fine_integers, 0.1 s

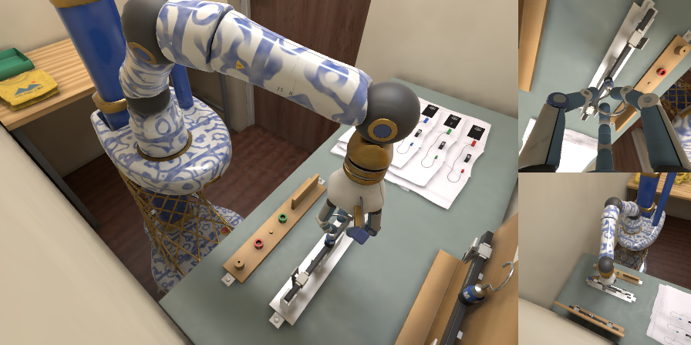R 605 89 152, 0 -1 -100, -99 -10 0, 20, tips 0 -18 146, 15 9 146, -15 9 146. Base. Camera 710 -205 613, -50 44 -75, 68 74 -2
60490,8900,15199,23265,-20979,184,1975,0,-1836,14637,1529,915,14612,-1515,866,14606,0,0,0

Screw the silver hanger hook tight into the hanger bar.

60447,8689,15371,20834,-23377,167,1948,0,-1768,14626,1541,916,14608,-1527,889,14681,-15,0,0
